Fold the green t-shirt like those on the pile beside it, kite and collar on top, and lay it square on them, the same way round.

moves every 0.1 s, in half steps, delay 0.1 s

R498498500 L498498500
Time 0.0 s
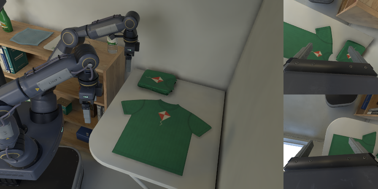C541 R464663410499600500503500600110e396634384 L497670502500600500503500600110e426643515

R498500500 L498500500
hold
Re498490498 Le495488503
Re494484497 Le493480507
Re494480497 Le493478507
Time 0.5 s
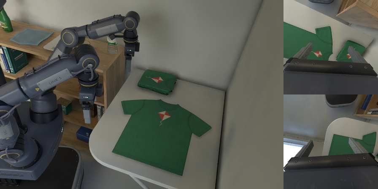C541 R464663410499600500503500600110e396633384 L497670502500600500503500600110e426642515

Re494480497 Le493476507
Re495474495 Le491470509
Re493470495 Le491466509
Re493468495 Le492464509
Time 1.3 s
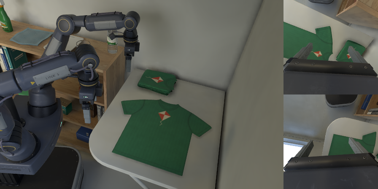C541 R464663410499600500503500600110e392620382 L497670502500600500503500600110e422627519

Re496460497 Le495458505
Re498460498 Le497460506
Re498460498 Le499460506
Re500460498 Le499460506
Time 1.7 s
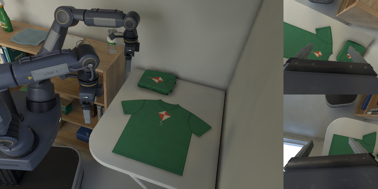C541 R464663410499600500503500600110e391611381 L497670502500600500503500600110e421618520

Re500460498 Le501460504
Re502460498 Le502460502
Re502460498 Le504460503
Re504460499 Le504462503
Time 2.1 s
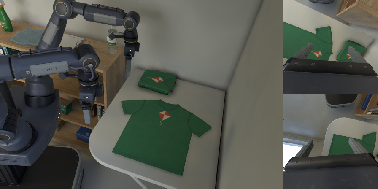C541 R464663410499600500503500600110e391602381 L497670502500600500503500600110e421609521

Re506460501 Le506462503
Re506460501 Le506462503
Re508460499 Le506462501
R498498500e508466499 Le506468501
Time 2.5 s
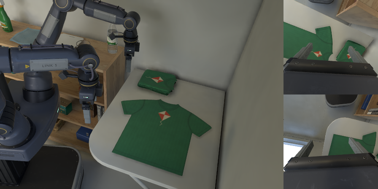C541 R464663410499600500503500600110e392593380 L497670502500600500503500600110e422601522

Re506472501 Le506474501
Re506480501 Le504482501
Re506482501 L498496502e504484501
Le504486501
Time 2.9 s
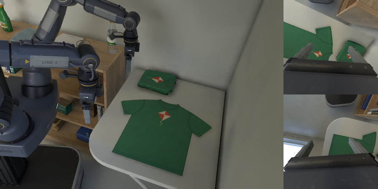C541 R464663410499600500503500600110e393587380 L497670502500600500503500600110e423595522

R498496500
L498498500
hold
hold
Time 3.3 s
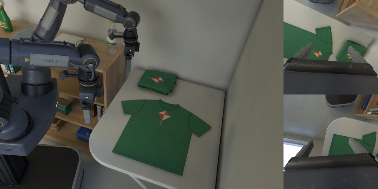C541 R464663410499600500503500600110e394585380 L497670502500600500503500600110e423593522

B501500499
B507501490
B518501474
B531502457
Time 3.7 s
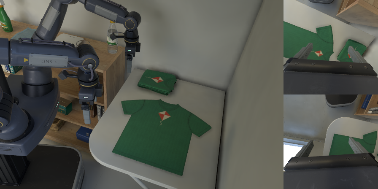C541 R464663408500600500506500600110e394585380 L499670500500600500505500600110e425593522

B540502445
B544502439
B544502438
R496498500 B539502444
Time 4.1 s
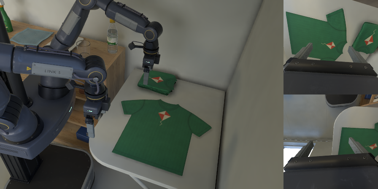C541 R473663391499600500522500597110e398585376 L523670476500600500522500597110e451593511

B531502457
B519501474
B507500490
hold
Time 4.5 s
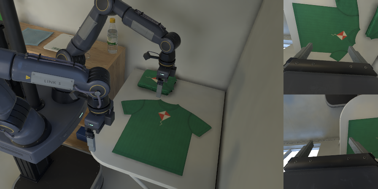C541 R476663379499600500533500594110e400585372 L536670457499600500533500594110e471593499

hold
hold
hold
hold
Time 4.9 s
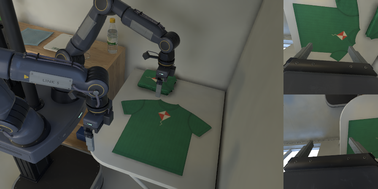C541 R476663379499600500533500594110e400585372 L535670458500600500533500594110e471593498

hold
R501508506500492500497 L497506508500508500497
R506518511500484500493 L496516515500516500493
R508524515500480500500 L497520521500518500500
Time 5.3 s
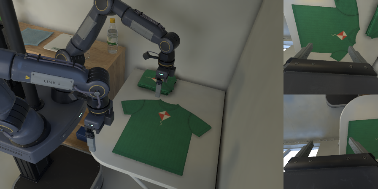C541 R476664380499600500529500596108e401585372 L535671459500600500537500593110e471593499

R510526515500480500496 L497520523500520500489
R511528517500478500500 L496524525500524500500
R513530518500474500495 L496526525500528500494
R513532520500472498500 L496528527500528500500
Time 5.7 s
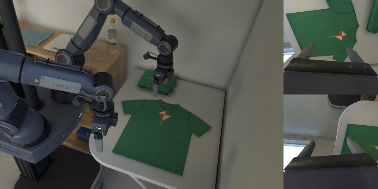C541 R479671383499600500513500599094e406586372 L535677464500600500552500585094e471593502

R513536522500470498494 L494532531500530500494
R513538522500468500500 L495532533500532498500
R515540522500466500494 L497534533500532498494
R516542524500466500500 L495536533500534500500
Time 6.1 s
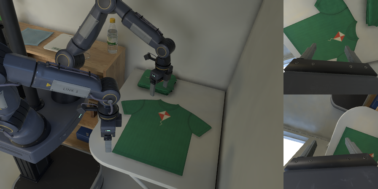C541 R482678387499600500492500600088e412588371 L534683469500600500569500573087e472594506

R516542526500464498493 L495536535500536500494
R518542526500464498500 L495536535500536500500
R518544526500464500494 L493538537500536500493
R518544526500464500500 L495538537500536500500
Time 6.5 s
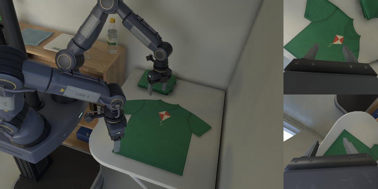C541 R487689394500600500462500593069e421591371 L534693478500600500587500549069e473595510

R518544526500462500493 L495540537500538500494
R516544526500462500500 L495538535500538500500
R516544524500464498495 L495536535500536500494
R516542524502466498500 L495536535500534500500
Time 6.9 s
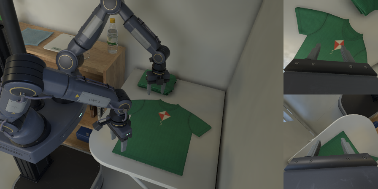C541 R491699399499600499437500578057e431596371 L533701486500600500598500522057e475598514

R516540524502466500494 L495536533500534498495
R517538520500468500500 L494532531500532498500
R515536520500470498496 L494530529500530500495
R513534520500472498500 L496530529502528500500
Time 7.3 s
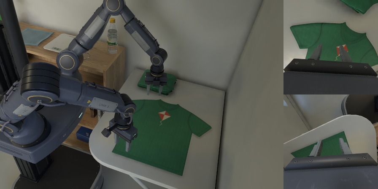C541 R495708404499600500420500560047e440602372 L532709493500600500600500497046e477600518

R513530518500474500496 L496528527502528500496
R511528517500476500500 L495524523500524500500
R508526513500478498497 L495522521500522500500
R508524513500480498500 L497518519500520500500
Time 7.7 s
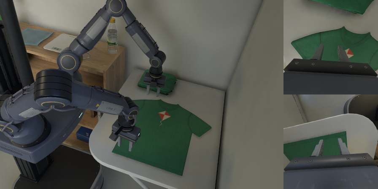C541 R498715408500600500410500543040e447607373 L532716499500600500597500477042e479603521

R508520511500484500500 L496516517500516500500
R503510506500490500500 L497508508500510498500
L498500502500504498497
L498496500500500500500
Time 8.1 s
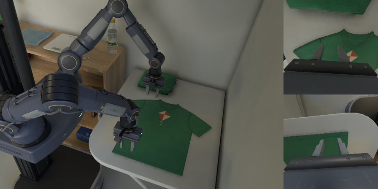C541 R499719410500600500406500533040e451610374 L531719502500600500594500466042e480605524

hold
hold
L498498498
hold
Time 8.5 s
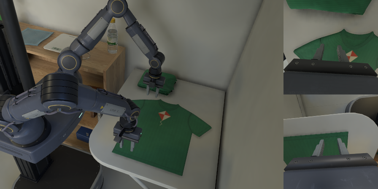C541 R499719410500600500406500533040e451610374 L531719502500600500594500467039e480605524

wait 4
R496498499 L498496498
hold
hold
hold
R500512500 L498512502
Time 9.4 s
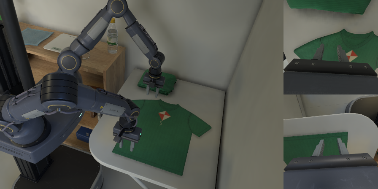C541 R499719410500600500406500533040e450610374 L531719502500600500594500467039e479605524

R500526500 L501526504
R502532500 L503532504
R502532500 L505532503
R502530500 L503530506
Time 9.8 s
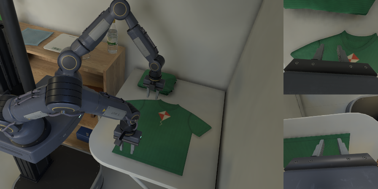C541 R500724410500600500406500533040e453613375 L532723502500600500594500467039e482608524

R500528500 L501528504
R500520500 L500520502
R498512500 L500510500
R498506500 L498506500
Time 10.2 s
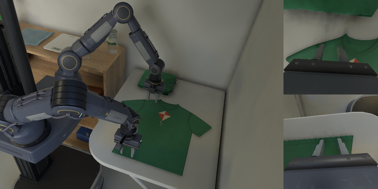C541 R500730410500600500406500533040e456616376 L533730503500600500594500467039e486611524

R498506498 L498506498
R498506498 L498506498
R498506498 L498506498
R498504500
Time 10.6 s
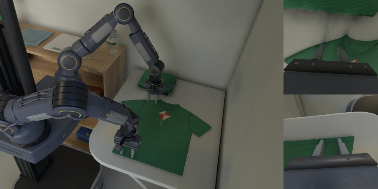C541 R500732410500600500406500533040e457617376 L533732503500600500594500467039e487612523

L498500500
R498500498
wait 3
R498502498500500500495 L498502500500500500495
hold
hold
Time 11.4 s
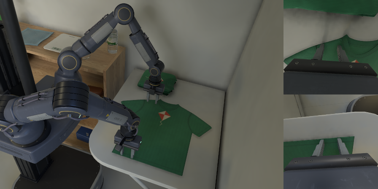C541 R500732410500600500406500533040e457617376 L533732503500600500594500467039e487613523

hold
R498502500500500500495 L498502500502500500495
hold
hold
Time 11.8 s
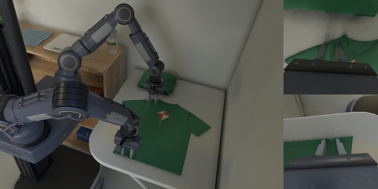C541 R500732410500600500406500533030e457617376 L533732503500600500594500467030e487613523

hold
R498502500500500500494 L498502500500500500495
hold
hold
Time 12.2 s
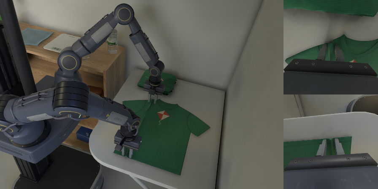C541 R500732410500600499406500533024e457618376 L533732503500600500594500466025e487613523

hold
R498502498502500500495 L496502501500500500495
hold
hold
hold
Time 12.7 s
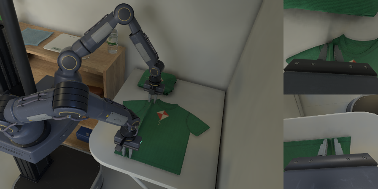C541 R500732410500600500406500533019e457618375 L533732503500600500594500466020e487613523

R498502500500500500495 L496502501500500500495
hold
hold
hold
R498502498500500500495 L498502498500500500495
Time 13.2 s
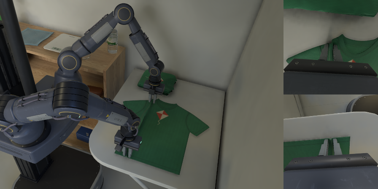C541 R500732410500600500406500533015e457618376 L533732503501600500594499466015e487613523

hold
hold
hold
R498502500500500500497 L498502500500500500497
L498502500500500500497
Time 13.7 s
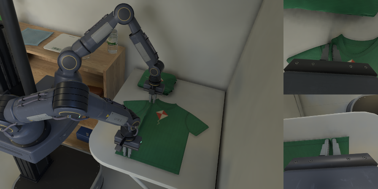C541 R500732410500600500406500533006e457618375 L533732503501600500594499466006e487613523

L498502500500500502497
hold
hold
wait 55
R498492498 L498492500
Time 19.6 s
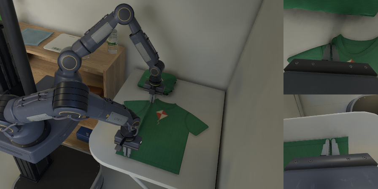C541 R500732410500600500406500533006e457618376 L533732503500600500594500466004e487613524

R498482498 L498482498
R500474500 L500474498
R502470500 L500470498
R502468498 L502466498
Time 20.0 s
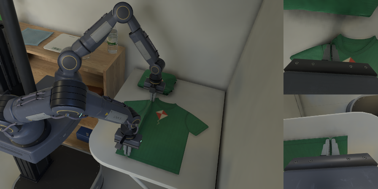C541 R500728410500600500406500533005e456616375 L533728503500600500594500467004e485611524

R501466496 L504464497
R505462495 L506462497
R508460497 L506460497
R509460495 L508458497
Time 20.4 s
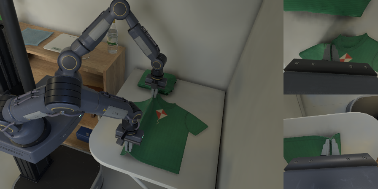C541 R502721410500600500406500533005e453612374 L534721503500600500594500466004e482608524

R509458495 L512456496
R511458494e489492492 L513458494
R515456494e491494491 L515456494
R515458492 L515456494
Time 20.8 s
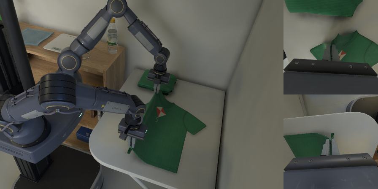C541 R504712409500600500406500533005e450610373 L537713502500600500594500467004e479605524

R515458492 L517456493
R515460492 L517460493
R517460491 L517460493
R519464491 L517464493
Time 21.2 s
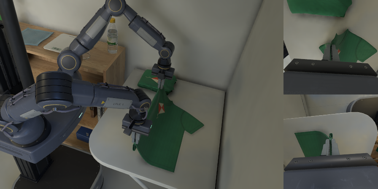C541 R509702407500600500406500533005e448608372 L542702501500600500594500466004e478603523

R519466491 L519464493
R517468491 L517468493
R517470491 L517470493
R515474494 L517472493
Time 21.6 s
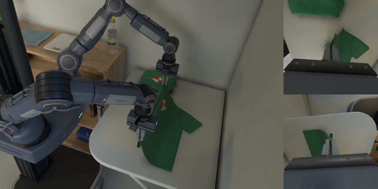C541 R513695405500600500406500533005e447607373 L546695499500600500594500466004e478603521

R515476494 L515476494502500498500
R513478492 L513480494
R511482492 L511482494
R506490497 L506488497
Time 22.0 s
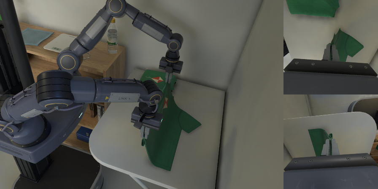C541 R517690404500600500406499533005e448608373 L550690498500600500594500466004e479603520

hold
hold
hold
hold
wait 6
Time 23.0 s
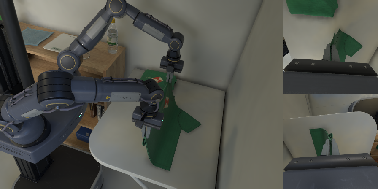C541 R517690404500600500406500533005e448608374 L551689498500600500594500466004e480603520

R492502499497500496500 L492500501500500498500
R486504502497500494500 L486504502497500496500
R482504505499500494500 L482506505497498494500
R484506504499500494500 L482506505499500494500
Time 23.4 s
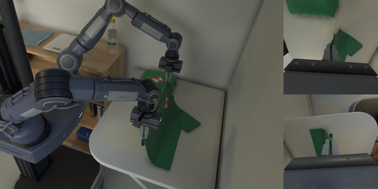C541 R516690404502600499406502533005e447607374 L549690498502600499594498466004e478602520

R482510505497500494500 L482506505499500494500
R480510505497500494500 L482508505497500492500
R480508505497500492500 L481510507497500492500
R480510505499500492500 L481510507497500492500
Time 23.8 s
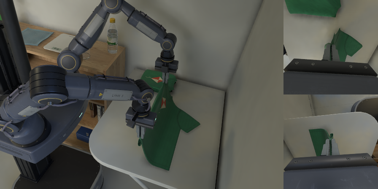C541 R512693405507600497406507533005e444604373 L545692499507600497594492467004e474600522

R480512505497500492500 L480510505499500492500
R479514505497500490500 L479512505499500492500
R479514507497500490500 L479514507497500490500
R479514505497500490500 L479516507497500490500
